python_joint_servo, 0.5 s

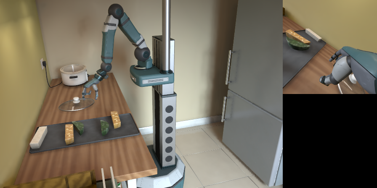R joints -16 25 144 -34 18, 461 138 119, 9 22 -97, 100 2 10, 40, tips 15 9 124, 15 85 125, 6 43 74. Torso joints 726. Base. Camera 437 1579 711, -20 -90 -38, -97 24 -4
arm.servo_j([-0.273, 0.445, 2.517, -0.590, 0.322])
arm.gripper.move(0.040)
arm.move_thumb(0.015, 0.009, 0.124)
arm.move_index(0.015, 0.085, 0.125)
arm.move_middle(0.006, 0.043, 0.074)
torso.move(0.726)
base.move(0.000, 0.000, 0.000)

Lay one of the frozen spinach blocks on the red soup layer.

arm.servo_j([-0.552, 0.558, 2.447, -0.660, 0.561])
arm.move_index(0.015, 0.086, 0.125)
